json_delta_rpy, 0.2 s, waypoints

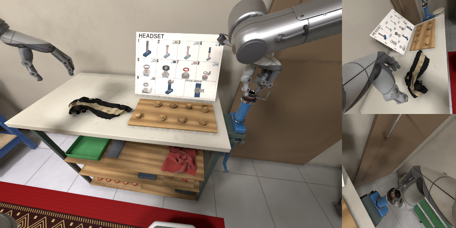R 545 -238 148, -6 -8 -100, 39 -92 5, 16, tips 15 28 134, 16 72 135, 7 49 67, -11 47 60. L 555 481 177, 0 0 -100, -64 77 0, 81, tips 11 -2 134, 25 -100 136, 7 -100 135, -11 -100 131. Base. Head 5 42. Camera 138 8 391, 74 7 -67, 9 -100 0

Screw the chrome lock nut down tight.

{"right": {"position": {"x": -1.0, "y": 0.4, "z": 0.6}, "rotation": {"roll": -0.1, "pitch": 0.1, "yaw": 2.7}, "grip": 0.02, "thumb": {"thumb_x": 0.0, "thumb_y": 1.0, "thumb_z": -0.5}, "index": {"index_x": 0.0, "index_y": -0.9, "index_z": -0.5}, "middle": {"middle_x": 0.0, "middle_y": -0.2, "middle_z": 0.3}, "ring": {"ring_x": 0.0, "ring_y": -0.6, "ring_z": 0.1}}, "left": {"position": {"x": 0.2, "y": 0.6, "z": -0.5}, "rotation": {"roll": 0.0, "pitch": 0.0, "yaw": -0.7}, "grip": 0.77, "thumb": {"thumb_x": 0.0, "thumb_y": 1.0, "thumb_z": 0.1}, "index": {"index_x": -0.2, "index_y": 0.2, "index_z": -0.3}, "middle": {"middle_x": 0.0, "middle_y": -0.1, "middle_z": 0.0}, "ring": {"ring_x": 0.0, "ring_y": -0.1, "ring_z": 0.0}}, "base": {"forward": 0.0, "left": 0.1, "turn_left": 0.0}, "head": {"pan": 0.5, "tilt": -0.5}}
